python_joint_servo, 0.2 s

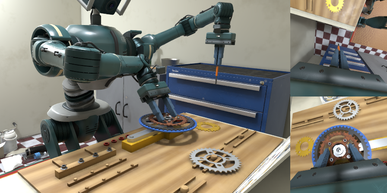R joints 88 15 -96 124 -133 99 107, 413 -5 69, 65 -1 -76, -1 -100 1, 61. L joints 144 62 -126 102 115 -99 125, 408 346 233, 0 0 -100, -100 -3 0, 4. Torso joints 320. Base. Camera 875 -647 321, -64 73 -23, 75 67 4
right.servo_j([1.541, 0.269, -1.678, 2.156, -2.323, 1.723, 1.872])
right.gripper.move(0.061)
left.servo_j([2.518, 1.083, -2.204, 1.775, 2.013, -1.723, 2.186])
left.gripper.move(0.004)
torso.move(0.320)
base.move(0.000, 0.000, 0.000)

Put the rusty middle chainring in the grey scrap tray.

right.gripper.move(0.026)
left.gripper.move(0.000)
